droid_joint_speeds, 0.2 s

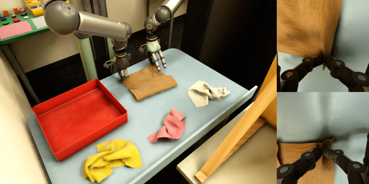R joints 60 13 -120 102 -59 -33 -4, 269 -39 33, -4 1 -100, -100 0 4, 0, tips 0 -11 145, 23 78 145, 0 6 147, -23 77 145. L joints 50 44 -112 115 -46 -52 147, 267 181 33, 11 0 -99, -99 0 -11, 0, tips 0 11 145, 23 -84 143, 0 -6 146, -23 -80 144. Torso joints 914. Base. Camera 974 -440 714, -58 41 -70, 60 80 -2

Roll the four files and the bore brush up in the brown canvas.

[0.00, 0.00, 0.00, 0.01, -0.01, -0.02, 0.01, 1.00, 0.000, 0.000, 0.000, 0.000, 0.000, 0.000, 0.000, 0.000, 0.000, 0.000, 0.000, 0.000, 0.00, 0.00, -0.01, 0.01, 0.01, -0.02, 0.00, 1.00, 0.000, 0.000, 0.000, 0.000, 0.000, 0.000, 0.000, 0.000, 0.000, 0.000, 0.000, 0.000, 0.000, -0.011, 0.000, 0.00]
